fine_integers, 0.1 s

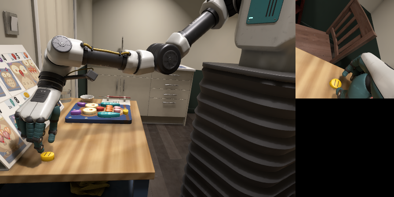R 609 -151 47, 0 -1 -100, 53 85 0, 17, tips 15 25 124, 15 69 126, 6 44 74, -10 40 66, -22 39 60. Base. Camera 595 309 305, -49 -83 -28, -87 48 9
60892,-15080,4745,8605,30166,-87,1673,1468,2457,12401,1538,6900,12560,640,4358,7411,-1017,4030,6624,-2154,3864,5952,0,0,0

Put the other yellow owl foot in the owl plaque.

60953,-15036,3863,8740,30140,-77,1782,1468,2357,12501,1438,7000,12560,638,4380,7473,-1020,4034,6621,-2126,3858,5955,-3,4,1
